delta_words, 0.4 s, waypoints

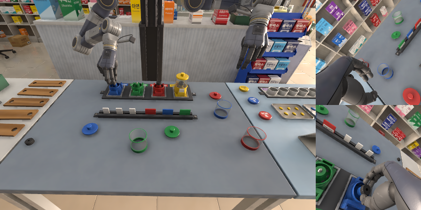R -208 369 628, 0 100 0, -13 0 -99, 23, tips 15 29 124, 24 66 125, 6 66 125, -10 42 56, -22 42 51. L 336 243 558, 0 100 0, 36 0 93, 29, tips 15 -25 125, 23 -69 126, 6 -69 125, -10 -40 66, -21 -39 60. Base. Camera 445, 1 64 77, 100 -2 0

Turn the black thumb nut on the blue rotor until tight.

R left 2 down 1 away 2 ccw 43 open 6t500497500i500503500m500503500r500498503l500499501 L left 1 tipaway 0t500500500i500500500m500500500r500500499l500500500 B500500500
